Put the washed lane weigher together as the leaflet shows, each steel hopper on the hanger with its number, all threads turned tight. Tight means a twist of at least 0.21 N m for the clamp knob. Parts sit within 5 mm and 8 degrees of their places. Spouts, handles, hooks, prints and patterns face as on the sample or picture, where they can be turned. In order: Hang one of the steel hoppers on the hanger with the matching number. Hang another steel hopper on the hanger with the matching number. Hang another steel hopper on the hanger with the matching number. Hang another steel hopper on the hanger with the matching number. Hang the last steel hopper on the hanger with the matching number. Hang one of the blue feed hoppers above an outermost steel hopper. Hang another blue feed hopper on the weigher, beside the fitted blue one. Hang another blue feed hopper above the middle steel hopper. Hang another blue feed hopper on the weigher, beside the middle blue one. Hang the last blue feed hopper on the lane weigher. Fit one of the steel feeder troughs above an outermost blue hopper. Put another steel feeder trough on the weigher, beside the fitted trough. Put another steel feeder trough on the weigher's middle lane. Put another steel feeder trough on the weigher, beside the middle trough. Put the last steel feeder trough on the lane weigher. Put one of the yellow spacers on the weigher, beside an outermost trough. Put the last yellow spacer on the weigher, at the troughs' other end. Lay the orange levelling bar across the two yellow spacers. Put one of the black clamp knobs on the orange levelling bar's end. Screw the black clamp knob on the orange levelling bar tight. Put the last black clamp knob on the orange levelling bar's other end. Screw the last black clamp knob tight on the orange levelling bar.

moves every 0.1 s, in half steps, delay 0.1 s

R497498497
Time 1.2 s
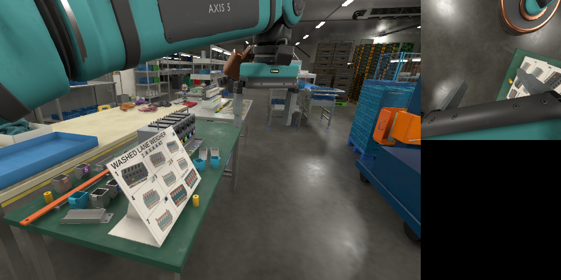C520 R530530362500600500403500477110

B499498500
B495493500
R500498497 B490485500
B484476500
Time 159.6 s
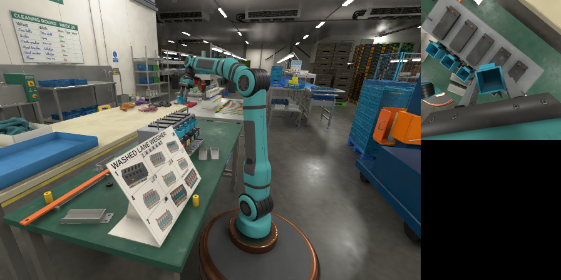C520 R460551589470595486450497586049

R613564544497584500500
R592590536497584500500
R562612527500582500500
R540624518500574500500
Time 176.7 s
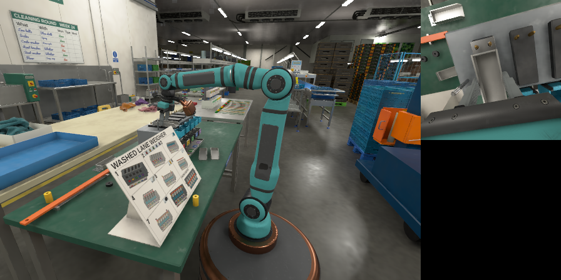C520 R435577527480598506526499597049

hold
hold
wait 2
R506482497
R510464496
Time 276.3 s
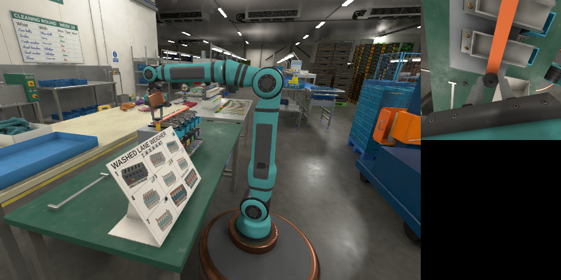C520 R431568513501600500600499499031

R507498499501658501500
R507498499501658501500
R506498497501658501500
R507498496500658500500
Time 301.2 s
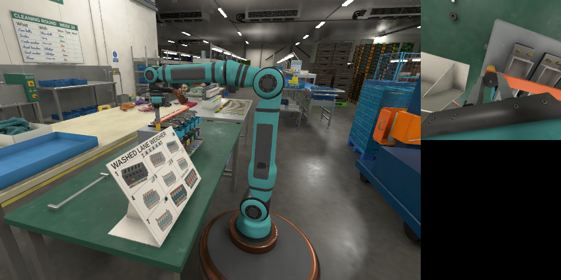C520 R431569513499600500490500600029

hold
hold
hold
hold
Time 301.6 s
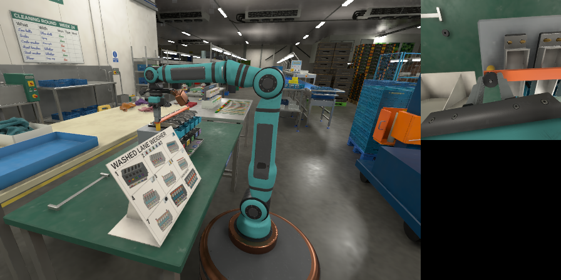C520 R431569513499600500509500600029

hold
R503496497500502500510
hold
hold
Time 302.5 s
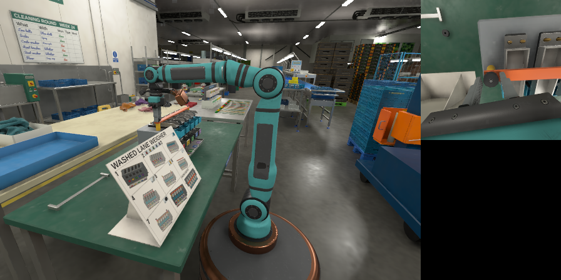C520 R431569513500600500506500600039

R501496499501416501500
R503498497500388500500
R503498497500368500500
R504498499500354500500
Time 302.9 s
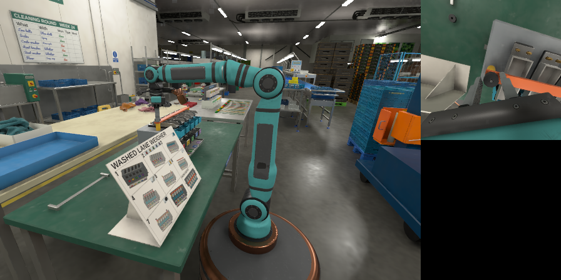C520 R431569513499600500463500593039

R504498499501346501500
R503498500501344501500
R501498499501342501500
R501496499501344501500
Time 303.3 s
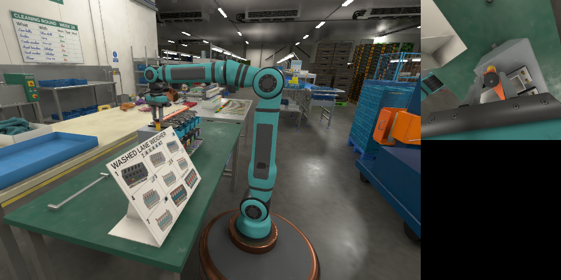C520 R432569513500600499407500538039

R503496497501342501500
R503496497501344501500
R503498497501342501500
R501498499500344500500
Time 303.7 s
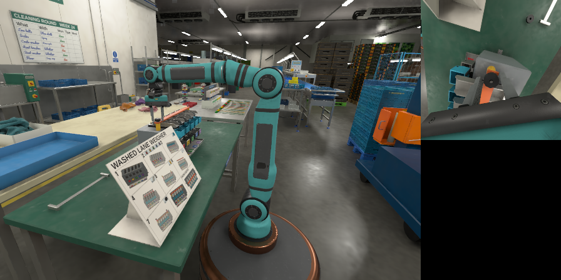C520 R432569513500600499410500457039

R503498500500342500500
R503498500500344500500
R504498499499344501500
R504496499499344501500
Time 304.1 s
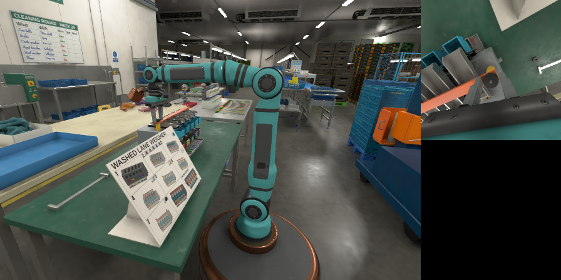C520 R431569513501600500471500404039

R501496499500342500500
R501496499500342500500
R501498499500342500500
R503498500500344500500
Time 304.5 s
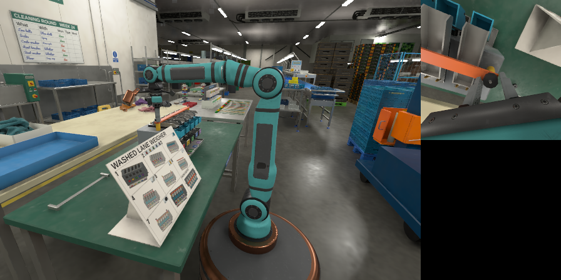C520 R431569513501600501551500414039

R503498500500348500500
R503498500500374500500
R501500499499406499500
R501500499499444499500
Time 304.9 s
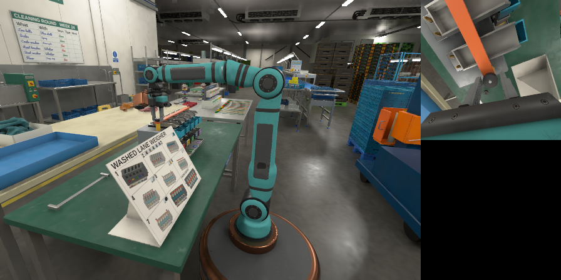C520 R432569513500600501596500473039

hold
hold
R503496497500498500477
hold
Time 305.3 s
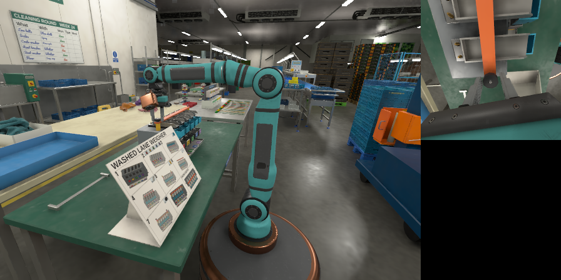C520 R431569513500600500600500490039

hold
hold
R506496497500502500500
R506496497500514500500
R506496497500532500500
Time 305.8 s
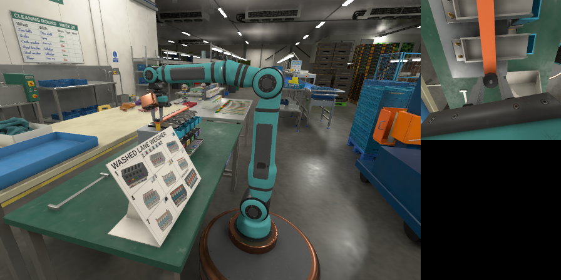C520 R431569513500600500599500489029

R506496497500556500500
R506496497500580500500
R506496497500606500500
R506496497500628500500
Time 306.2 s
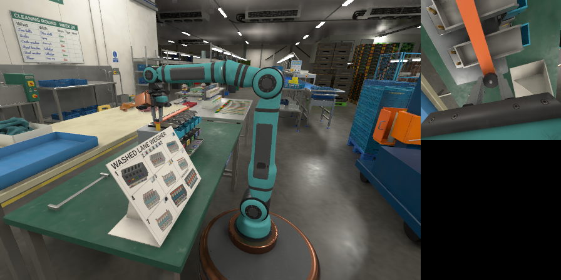C520 R431569513500600500590500456029

R506496497500646500500
R506496497500654500500
R504496496500658500500
R504496496500658500500
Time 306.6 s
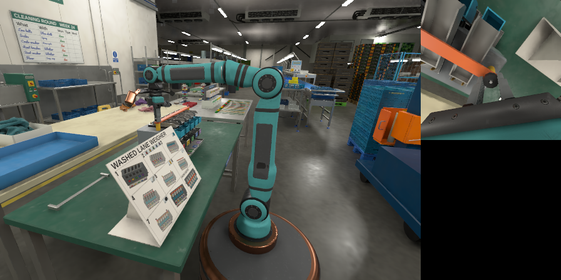C520 R431569513500600500533500406029

R504496496500660500500
R504496496500660500500
R504496499500660500500
R504496499500660500500
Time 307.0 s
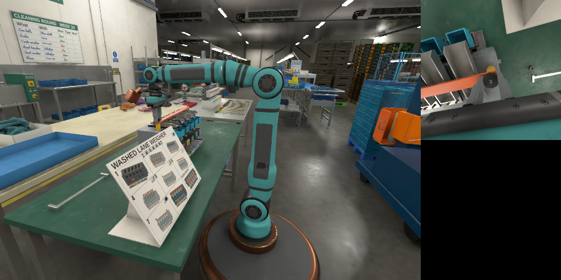C520 R431569513500600500453500412029

R504496499500660500500
R504496499500660500500
R503496497500658500500
R503496497500656500500
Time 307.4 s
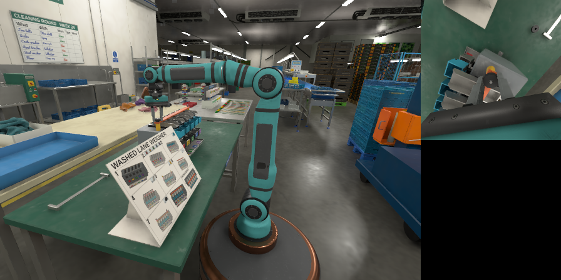C520 R431570513500600500403500476029

R504496499500646500500
R504496499500632500500
R504496499500610500500
R504496499500590500500
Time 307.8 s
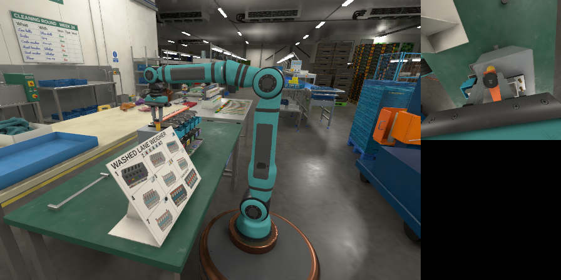C520 R431570513500600500411500545029

R504496499500562500500
hold
hold
hold
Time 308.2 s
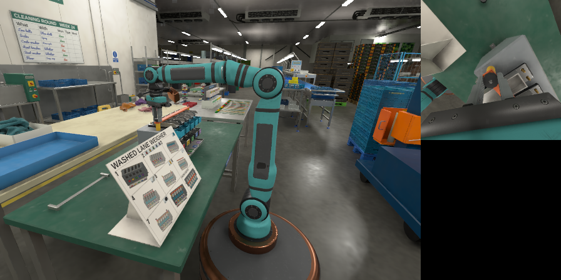C520 R431570513499600500424500564029

hold
hold
R504496499500506500524
hold
hold
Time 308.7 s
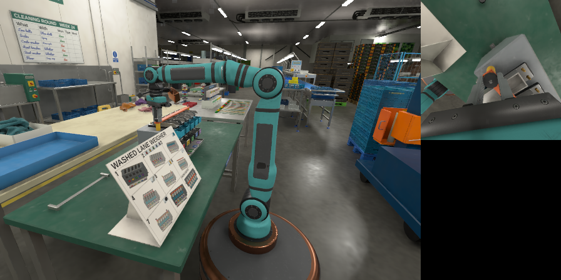C520 R431569513500600500424500565039

hold
hold
hold
hold
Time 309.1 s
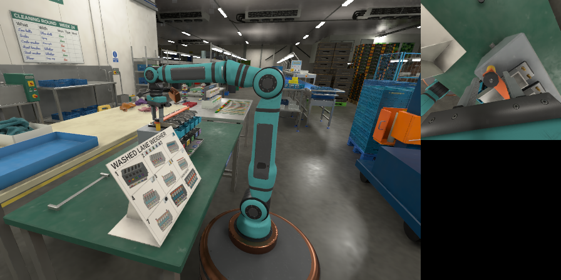C520 R431569513500600500426500567053

R503482497
R502470496
R496460490500496500500
R485466481500488500500
R466492466500476500500
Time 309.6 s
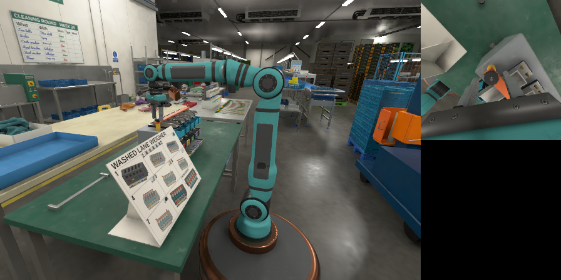C520 R431566513500600500425500566053

R447524448500464500500
R431554430500452500500
R420572418500444500500
R415580412500440500500
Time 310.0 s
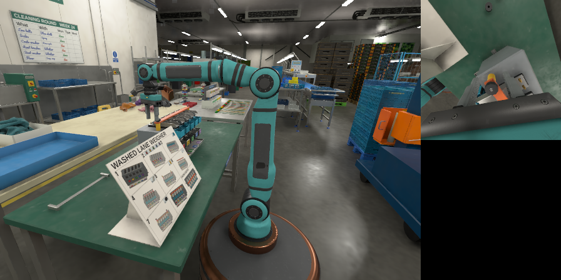C520 R423569505500600500414500551053

R411582411500438500500
R411584411500438503500
R411588411500438503500
R415592415499440501500
